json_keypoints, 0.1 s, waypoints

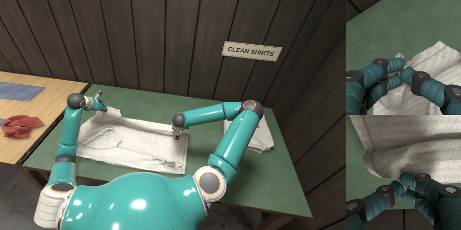R 532 -224 880, 55 -15 -82, 27 96 0, 0, tips 0 -8 145, 12 4 146, -12 3 147. L 640 206 980, 67 -23 -70, -61 -70 -36, 0, tips 0 5 141, 12 -6 144, -12 -7 144. Base. Camera -159 -53 1652, 71 -13 -69, -13 -99 5
{"right": {"points": [466.0, -205.0, 977.7, 529.7, -233.2, 879.5, 535.1, -213.9, 879.5], "thumb": [0.0, -7.6, 145.2], "index": [11.5, 3.8, 146.0], "middle": [-11.5, 3.3, 147.0]}, "left": {"points": [559.7, 233.7, 1064.1, 634.2, 199.1, 976.0, 646.5, 213.2, 983.2], "thumb": [0.0, 4.8, 141.1], "index": [11.5, -6.3, 144.0], "middle": [-11.5, -6.9, 144.3]}, "base": [0.0, 0.0, 0.000]}

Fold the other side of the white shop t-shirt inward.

{"right": {"points": [451.0, -201.1, 970.0, 521.4, -231.1, 877.0, 526.8, -211.9, 877.1], "thumb": [0.0, 22.8, 124.7], "index": [11.5, -19.6, 132.0], "middle": [-11.5, -23.2, 130.8]}, "left": {"points": [520.7, 244.1, 1036.4, 607.8, 206.2, 962.4, 618.8, 220.6, 970.8], "thumb": [0.0, -15.1, 128.6], "index": [11.5, 10.8, 134.8], "middle": [-11.5, 11.7, 134.9]}, "base": [-0.1, -0.1, 0.001]}
